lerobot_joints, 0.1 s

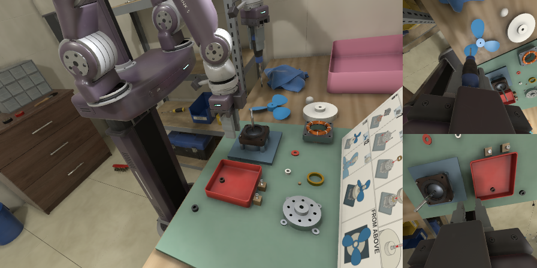R joints -14 19 36 107 -2 17 17, 371 -111 146, 1 -1 -100, -2 -100 1, 24. L joints 11 -5 40 108 0 37 40, 353 243 256, 0 0 -100, 77 -63 0, 29. Torso joints 804. Base. Camera 584 -545 497, -49 66 -57, 87 43 -24
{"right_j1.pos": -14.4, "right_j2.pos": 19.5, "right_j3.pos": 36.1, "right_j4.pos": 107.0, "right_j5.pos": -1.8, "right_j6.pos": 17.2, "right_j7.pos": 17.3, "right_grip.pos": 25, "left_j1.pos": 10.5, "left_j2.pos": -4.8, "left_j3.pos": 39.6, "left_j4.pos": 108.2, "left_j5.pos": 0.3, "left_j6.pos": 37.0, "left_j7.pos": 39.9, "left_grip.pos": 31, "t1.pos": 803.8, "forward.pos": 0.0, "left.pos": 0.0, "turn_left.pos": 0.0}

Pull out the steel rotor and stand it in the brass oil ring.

{"right_j1.pos": -20.1, "right_j2.pos": 18.5, "right_j3.pos": 31.9, "right_j4.pos": 104.5, "right_j5.pos": 0.3, "right_j6.pos": 24.7, "right_j7.pos": 20.8, "right_grip.pos": 25, "left_j1.pos": 10.6, "left_j2.pos": -4.9, "left_j3.pos": 39.6, "left_j4.pos": 108.3, "left_j5.pos": 0.4, "left_j6.pos": 37.0, "left_j7.pos": 39.7, "left_grip.pos": 0, "t1.pos": 803.8, "forward.pos": 0.0, "left.pos": 0.2, "turn_left.pos": 0.0}
